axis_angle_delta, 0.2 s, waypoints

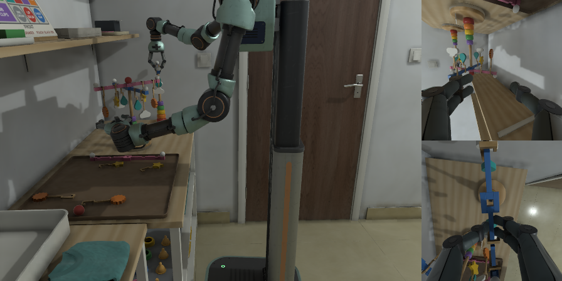R 534 -616 1177, 2 -4 -100, -97 -26 -1, 2, tips 0 -10 145, 12 9 147, -12 9 146. L 556 49 1055, 48 -87 1, 87 48 2, 64, tips 0 41 145, 12 -40 146, -12 -40 147. Base. Camera 65 1230 1390, 9 -94 -33, -100 -9 -2

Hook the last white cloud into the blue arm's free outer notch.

right position: 0.2 0.0 -0.1; rotation: 0.02 0.03 -1.00 2.5; gripper: 0.0; thumb: 0.0 2.5 -1.4; index: 0.0 -2.0 -1.0; middle: 0.0 -2.0 -1.1
left position: 0.0 0.0 0.0; rotation: -0.24 0.96 -0.14 0.1; gripper: 6.5; thumb: 0.0 0.0 0.0; index: 0.0 0.0 0.0; middle: 0.0 -0.1 0.0
base: 0.0 0.0 0.0
